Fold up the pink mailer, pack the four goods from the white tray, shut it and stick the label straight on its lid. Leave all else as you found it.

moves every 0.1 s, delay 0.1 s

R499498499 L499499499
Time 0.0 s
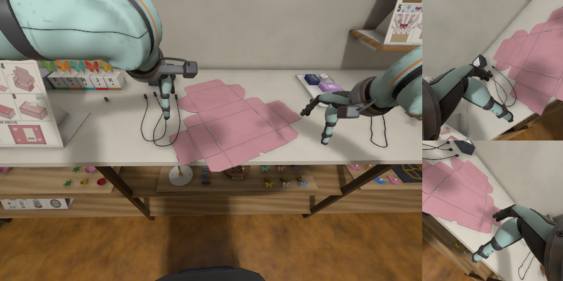C550 R565568316500600500494500600081t513490603i518589604m503590605e626553258 L475558327500600500506500400081t513510603i518411604m503410605e407509276

B501497500
B502488499
B504475497
B506463496
L508498500 B508454495
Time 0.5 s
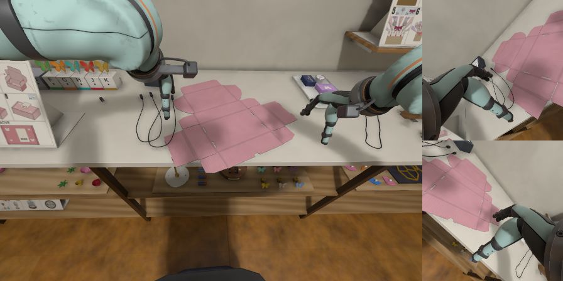C550 R565567316501600500494500600081t513490603i518589604m503590605e626553259 L476559327501600500506500400081t513510603i518411604m503410605e407509276

B509446494
B509441494
B510438494
B510438494
B510440494
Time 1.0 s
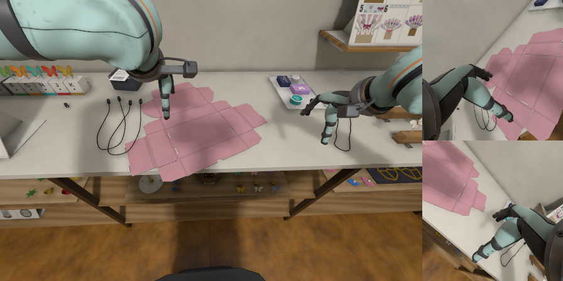C550 R565567316500600500494500600081t513490603i518589604m503590605e622553258 L475558327500600500506500400081t513510603i518411604m503410605e403509275

B509445494
R498498498 B507453495
B506462496
B505473497
B502486498
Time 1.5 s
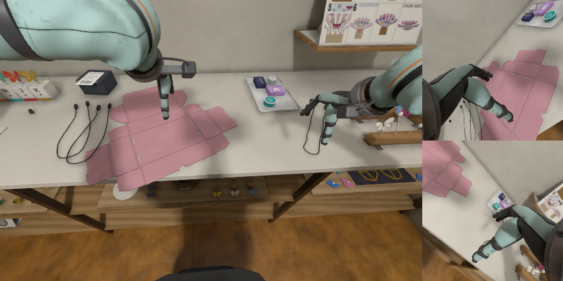C550 R564568316499600500494500600081t513490603i518589604m503590605e622553258 L474558327500600500506500400081t513510603i518411604m503410605e403509275

hold
hold
hold
hold
hold
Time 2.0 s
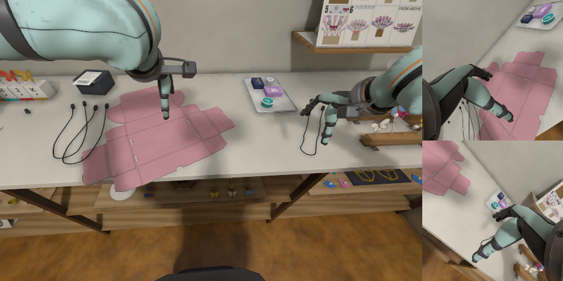C550 R565567316500600500494500600081t513490603i518589604m503590605e626553259 L475558327500600500506500400081t513510603i518411604m503410605e407509276

hold
hold
hold
L498498498
R499492498e504474491 L499492498e501495499
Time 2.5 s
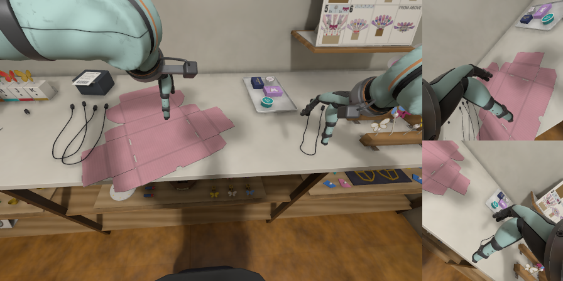C550 R565568316500600500494500600081t513490603i518589604m503590605e626553258 L475558327500600500506500400081t513510603i518411604m503410605e407509276

R500483497501500500500e506448483 L500482497501500500500e502485496
R500474496e503444483 L500474496e503478493
R500471496e500455489 L499472496e504479494
R500475499e498468495 L499476499e503482496
R499479501e498474497 L499480502e503482497
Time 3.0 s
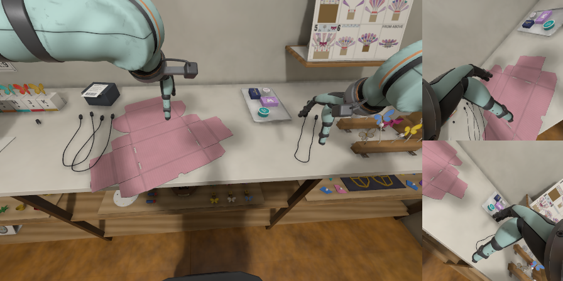C548 R565567321500600501494499600081t513490603i518589604m503590605e627541257 L475557332500600501506501400081t513510603i518411604m503410605e407511279

R499482502e498475498 L499483502e503482497
R499487501e498478498 L499488500e503485498
R499495499499500500500e498487500 L499496499499500500500
R499499499
hold
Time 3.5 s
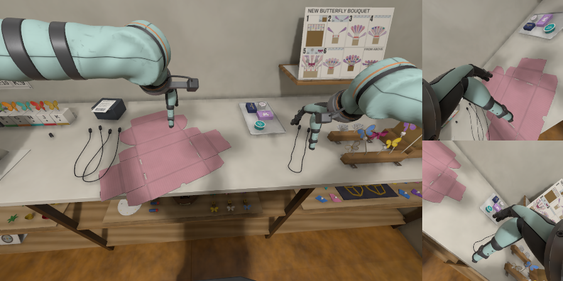C545 R564573328500600499494501600081t513490603i518589604m503590605e626540261 L475564338500600499506499400081t513510603i518411604m503410605e408514283

hold
L499497499
hold
Lt515493502i501494498m500497500
Lt540468497i502483491m500486497
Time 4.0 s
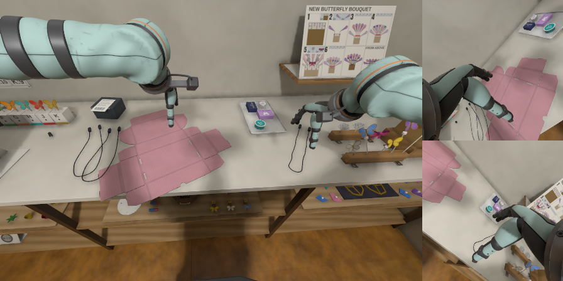C545 R564572327500600499494501600081t513490603i518589604m503590605e626539261 L475563338500600499506499400081t513510603i518411604m503410605e408514282

Lt550442483i503476485m500477493
Lt532425466i504474480m500471487
Lt500431462m500478487
Lt484456474i502492491
Lt483480489m500493493
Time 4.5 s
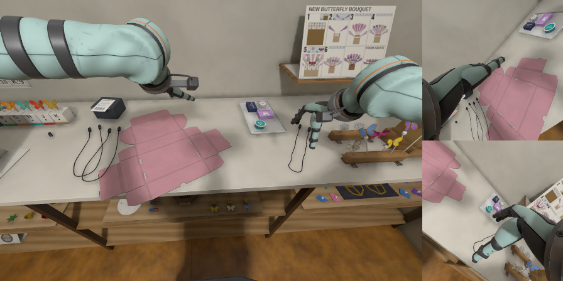C545 R564572327500600499494501600081t513490603i518589604m503590605e626539261 L475563338500600499506499400035t563426569i522381584m503377592e408514282

Lt490493498i500499498m500495494
Lt493496499
Rt515507502i501506498m500503500
Rt540533497i502517491m500513497 Lt497498499
Rt550558483i503524485m500527490 Lt499499499
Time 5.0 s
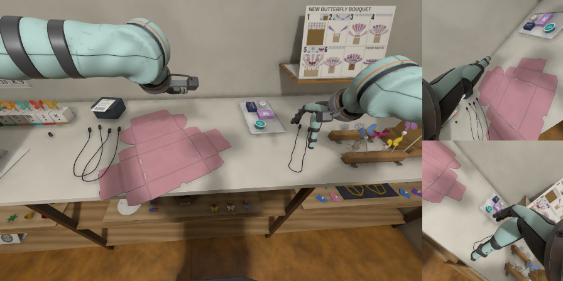C545 R564572327500600499494501600081t521493604i518592603m503591605e626539261 L475563338500600499506499400025t547413563i522380581m503372585e408514282

Rt532575466i504526480m500527488
Rt500568462m500524484 Lt501500500
Rt484544475i502508491m500513490
Rt484521488m500508493
Rt490508496i500501498 Lt498499500
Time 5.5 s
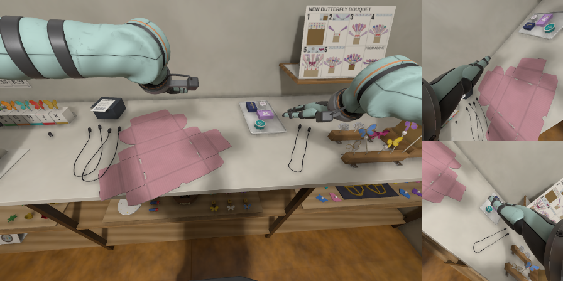C545 R564572327500600499494501600029t555581565i522619583m503626588e626539261 L475563338500600499506499400025t548413562i522380581m503371585e408514282

R497501501t493504499 L496501499501501500500t497499500
R484513512502500499500t496502499 L479515498502503501500
R469525524503499497500 L461531497503506502500t499500500
R460531531503498496500 L452538497503508502500t501501500
R459533532504498496500 L450538497503508503500
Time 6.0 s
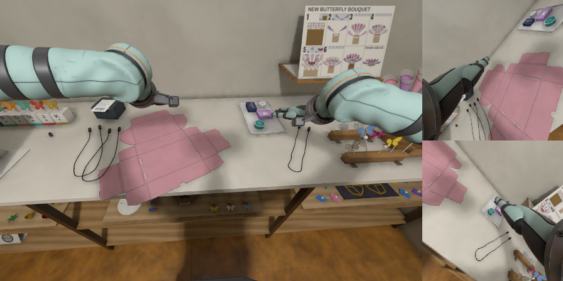C545 R555580335502600501493499600025t547587563i522620581m503629586e621546270 L463572338498600503500503400024t545412562i522380581m503371585e399519280

R461532530505499497500 L452537496503507503500
R463532529505499497500 L454537495503507503500t501500500
R463532529504499497500 L454537495503508503500
R462533530504498497500 L454538496503508503500
R462533531505498497500 L453538497503508503500
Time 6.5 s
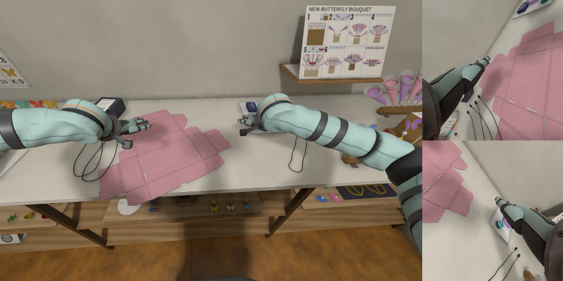C545 R536599352509599507490494599025t547587563i522620581m503629586e602563289 L438594337493599510484508402025t547413562i522380581m503371585e380533266

R462533531505499497500 L453538497503507503500
R462532531505499497500 L453537496504507503500
R463532530505498497500 L453537496504508503500e490510481
R463532530505498497500 L454537496504508503500
R463533531505498498500 L455537497503507502500
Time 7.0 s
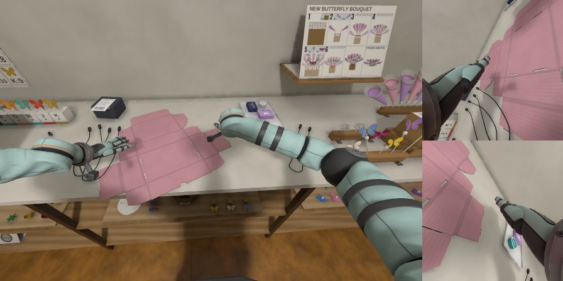C545 R516617370515598513487489599025t547587563i522620581m503629586e577574299 L411615336489598517469513406025t547413562i522380581m503371585e372541253

R464532530505498498500e436502501 L455537497503507502500
R468532527504498498500e430499496 L458536497503507503500
R479528519503499499500e440501492 L474532500502504502500
R491525509e455504490 L491527503
R499514504502500500500e473502492 L500515503
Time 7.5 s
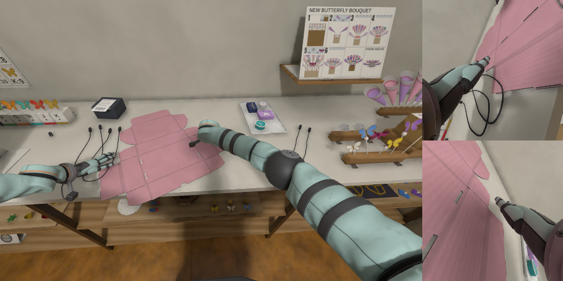C545 R500636385518597517485486598025t547587563i522620581m503629586e545577299 L392636336488597522459516410025t547413562i522380581m503371585e371550250

R502504501 L501503501
L501499499
hold
L501498499
hold
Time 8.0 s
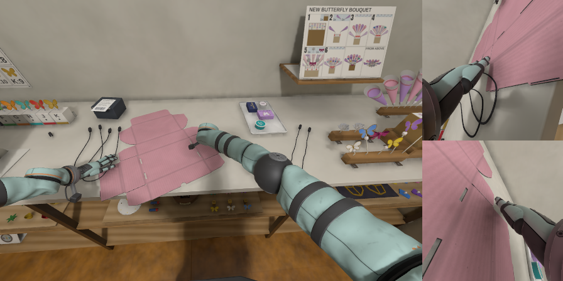C545 R500639386519597518484484598025t547587563i522620581m503629586e537577297 L391639337488597523459516410025t547413562i522380581m503371585e370554251

hold
hold
hold
L502496498
L503496498
hold
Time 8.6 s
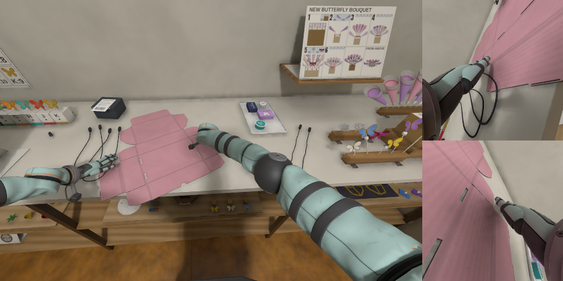C545 R500639386519596519484484598025t547587563i522620581m503629586e537577297 L392638337488597523459516410025t547413562i522380581m503371585e371554251

hold
R502499497 L501500499
R503504496 L502506498
R504509495500499501500 L503511497
R503509495 L503511497
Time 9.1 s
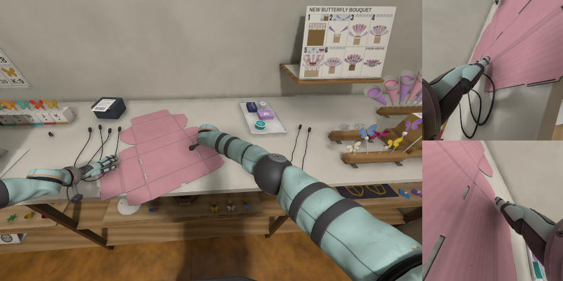C545 R500641385518597518484484598025t547587563i522620581m503629586e537578297 L392641336488597522459516410025t547413562i522380581m503371585e371555251

R501506495 L503507498
R498502491 L504503496m500501501
R498500486m501500500 L507501495m501501501
R507500484 L512500494500499501500i502501502
R517500482i501499502 L516500493500496501500
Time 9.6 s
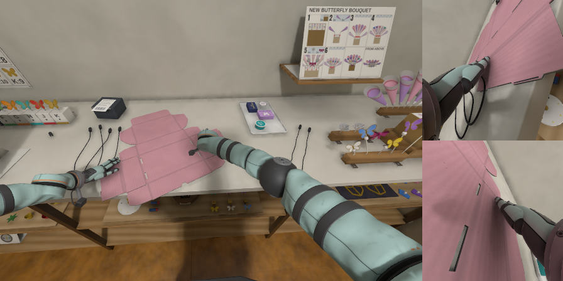C545 R500643382518597519484483597026t547587563i522622580m503630584e541581297 L394643335488596523460517410026t547413562i521378579m502371584e371560250

R525500478 L521501492499494501500i503502503m502501502
R529499474t499500500i501497504 L525501491499492501500i503503503
R531499471i501498502m500498502e547506495 L529500490499490501500i504503504m502501502
R533500469i502498502e546504493 L532501490499488501500m502501502
R535501467i501498502 L534501490499487501500i504503503m502502502
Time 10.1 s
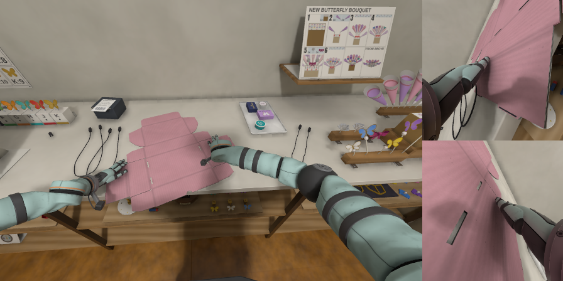C545 R513643369517596520484483597026t546587562i523622580m504629585e566586296 L406644331484596521475517405026t546412562i521378580m503370584e370566247

R536501465i500497504 L536501490499488501500i504504504m502501502
R536500465t500501500 L536501490499489501500m502501501
R536500465i500496505 L535501490498491501500i505503503m502502502e514521514
R535501465t501500500 L532501491i505503503m501503503
R533501466i500496504m500499502e534495481 L529501492i505504504m501502503
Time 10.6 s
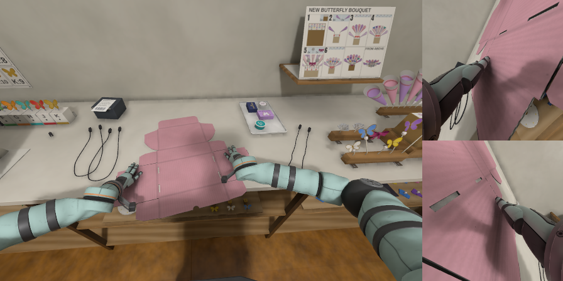C545 R531643350517596520484483597025t546588562i523621581m504629585e591588287 L423644327480596518495517402026t546413562i522378580m504370585e375578251

R529501469e530494483 L526501492m501502503
R526501472e525494483 L523502493
R523501475m499497503e521495484 L520502494498501500500
R518501480i500496504m499496504e516495487 L517501495i505504505
R511502488e508497494 L510495497
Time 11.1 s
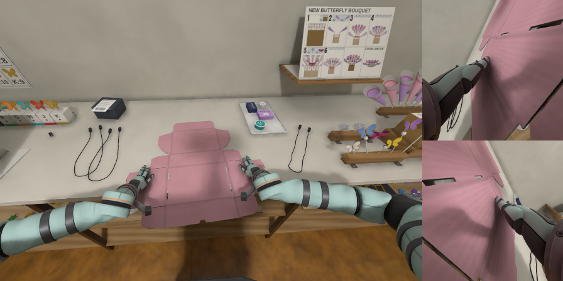C545 R545644336517596520484483597025t547587562i523621581m504629586e607586276 L434644324480596518496517402026t546413562i522379580m503370585e380585254

Rm500499500 L502487500498501501500i505505505
Ri500496504m500499501 L498472502i504503503m501500499
R501501498 L497461502i500501500m499498498
Rm500498502 L498473500i497497497
Ri500495505 L500490500i496497497
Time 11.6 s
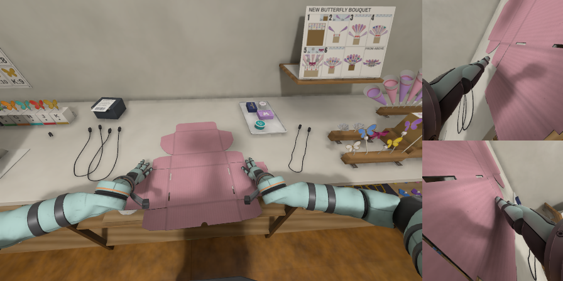C545 R546644334517596520483483597026t547587562i523621580m503630585e609585274 L435632324480597517495516401022t546413562i526383585m504372587e379581256

Rm500498502
Rm500497503 Lm500498498
Ri500495506m500498502
hold
L500499499
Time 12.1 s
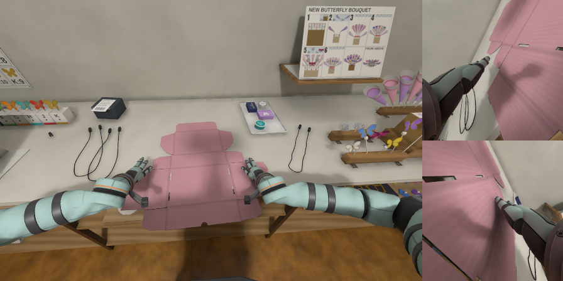C545 R546644334517596520484483597025t547587562i523621580m503629585e609585274 L435631324480597516495516401025t546413562i523380582m504370584e379580256

Lm500501500
Ri500495506 Lm500501501
Lm500501501
Rm501499502
hold
Rm501498503 Lt504502501
Ri500494506m500497504 Lt520517507i498502502m500503502
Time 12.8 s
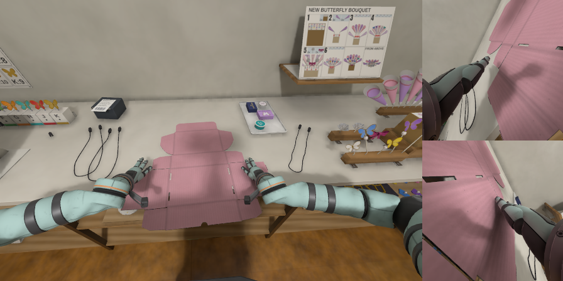C545 R546644334517596520484483597026t547587562i522621581m504629585e609585274 L434631324480597516495516401025t547413562i523380582m504371585e378580256

Lt525545521i497506505m500508505
Ri500495506m500498503 Lt507573532i496508507m500513505
Ri500495506m501497503 Lt471588527i497508505m500511502
Rm501496504 Lt446577509m500510500
Lt452550495i499502501
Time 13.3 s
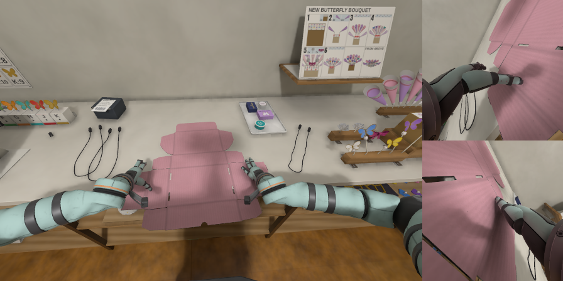C545 R546643334517596520484482597025t547587562i522621581m504629586e609585274 L434631324480597516495516401081t552495599i519389589m504385591e378580256

Ri500495505m501499501 Lt472525490
Rm501498502 Lt489510493
hold
R502501499 L500498500500499499500t498499500i500502502m500502502
R503494501i500495505 L500495508495492491500t499493506i500508507m500508507e502494508
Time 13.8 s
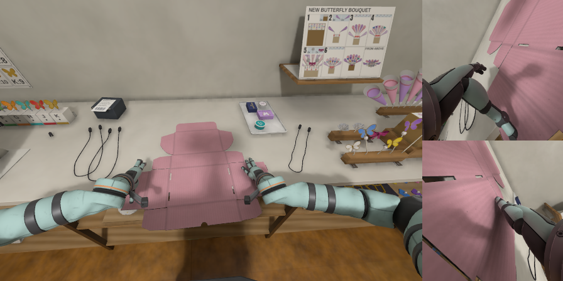C545 R546643334517596520484483597025t547587562i522621581m504629586e609585274 L434631324480597516495516401081t513531590i518390589m504390591e378580256

R502486502m500498502 L501491518489485482500t500489509i500512509m500512509
R497484497499496500500m499500500 L502488522486481478500t500490507i500513509m500512509
R491488489499491501500i500502498m499502498 L502488522486480477500t500493504i500513508m500512508
R486493483499488503500i500504496 L501488521487480477500t500496502i500512507m500512506
R482497479499486504500i500504496 L501488520487480477500t500496502i500512505m500513504
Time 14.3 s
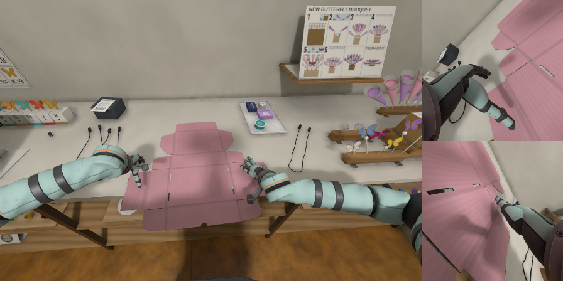C545 R544638331514597520475484596023t547587562i523617585m504628587e611581274 L436627333514599493527489404081t513519599i518406602m504405603e381576262

R481499478499485504500 L500489520486480478500t500495503i500512503m499512502
R481500479499484504500 L501490521486480478500t500494503i500510501m499511500
R482500480499484504500 L501491521487480477500t500493503i500505500m500505500
R482500479499484504500 L501491520487480477500t500491503i500504500m500504500
R481500478499485505500e501496501 L501491519487480477500t500490502i500503500m500504500
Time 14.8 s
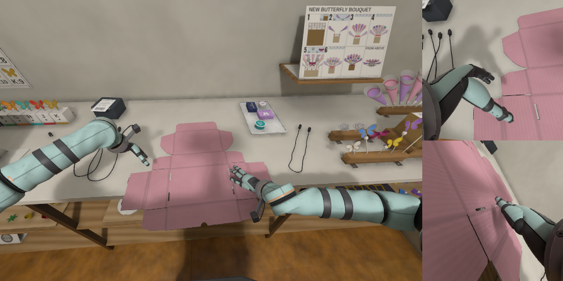C545 R533638320502598521450483585025t547587562i523620582m503629586e613580272 L438622345558579482547449428077t513510603i518421606m503421605e386575269

R481500478499485505500 L502492518486480478500t500491501
R482500479499484504500 L502491518487480478500m500502500
R482500479499484504500 L502492518487480478500t500496500
R481500479499485504500 L502492518487480477500t500499500m500501500
R481500480499485504500 L503492517487480477500t500492501i500506500m500503500
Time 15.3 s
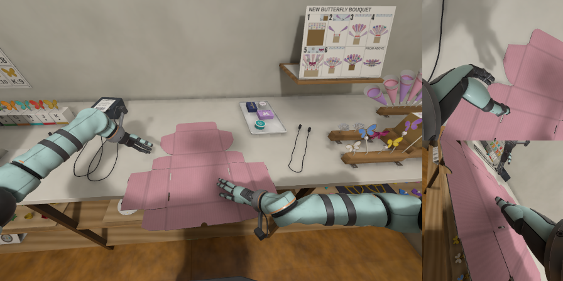C545 R522639309488598518429479567025t547587562i523620582m503629586e614579272 L440616356590542494538415464063t513500605i518424606m503424605e393576276

R481500480499484504500 L503492517486480478500t500499500i500499500m500500499
R482501480499485504500 L503494517487481479500t500493500i500504500m500502500
R486507484499488504500 L503509513490484483500t500501499i500498500m500498500
R491513489499492503500 L502524508493489489500
R495509493500496501500 L501520503497495495500
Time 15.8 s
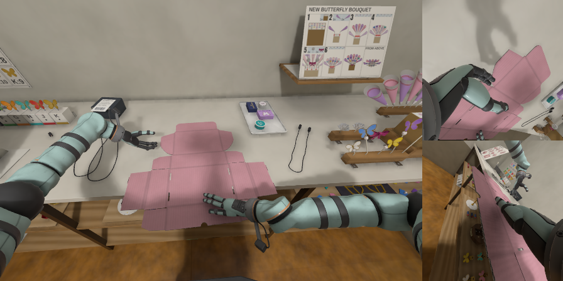C545 R512642299477597513415474547025t547587562i523620582m503629586e611580274 L442617366598508520509401494056t513495605i518426606m503425605e401579280

hold
L501499498
R500499499
hold
hold
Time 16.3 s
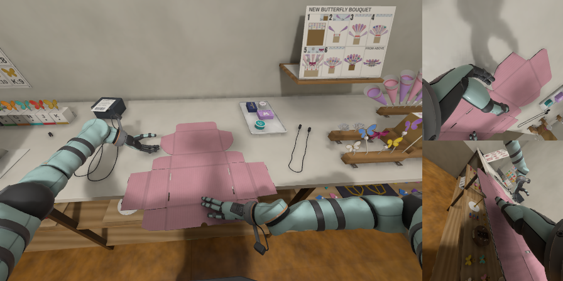C545 R511644298477597512415474545025t547587562i523620582m503629586e610582274 L442621367597506522507400496060t513497604i518425606m503424605e404581281

hold
R501498499
hold
R500498499
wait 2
R499504500
R498509501
